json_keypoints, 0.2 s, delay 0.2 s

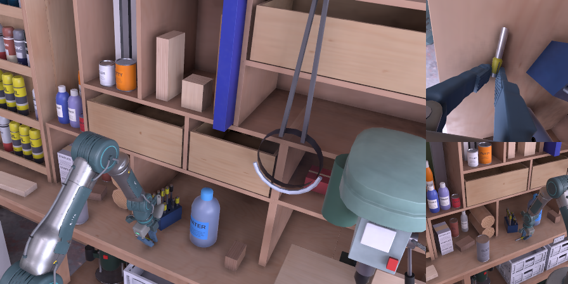R 448 368 13, 24 15 -96, 71 65 28, 12. Camera 184 -864 1204, 32 81 -49, 94 -33 8
{"arm": {"points": [420.2, 349.4, 128.3, 437.0, 357.5, 8.7, 459.9, 378.3, 17.7]}}

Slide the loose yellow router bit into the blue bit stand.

{"arm": {"points": [421.2, 348.0, 151.5, 443.9, 361.2, 34.0, 457.8, 374.5, 39.9]}}
